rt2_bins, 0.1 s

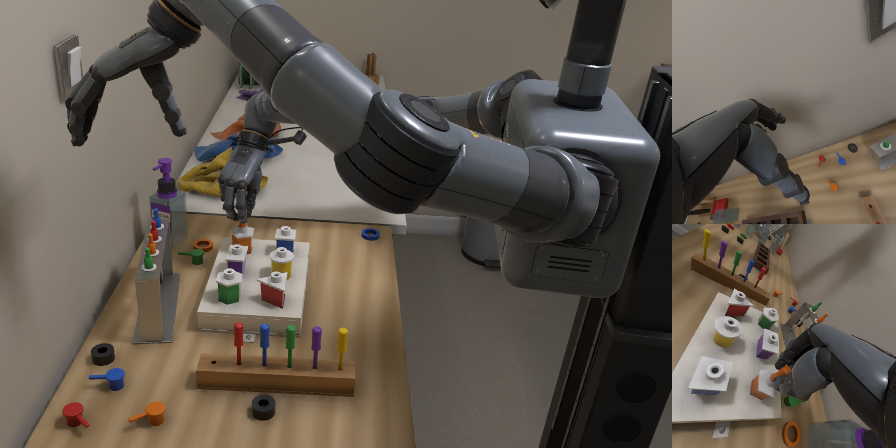R 606 -216 135, 1 5 -100, 28 96 5, 10, tips 17 33 124, 25 59 125, 6 58 125, -14 43 56. L 639 200 462, 1 0 -100, -94 -34 0, 96, tips 17 13 122, 29 -106 123, 6 -107 125, -18 -107 121. Base. Camera 278 961 764, 10 -88 -47, -99 -14 6

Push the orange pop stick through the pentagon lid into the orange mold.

0 128 128 128 128 128 128 220 128 127 128 128 129 128 128 129 128 128 128 128 128 128 128 128 128 128 0 128 128 128 128 128 128 128 128 128 128 128 128 128 128 128
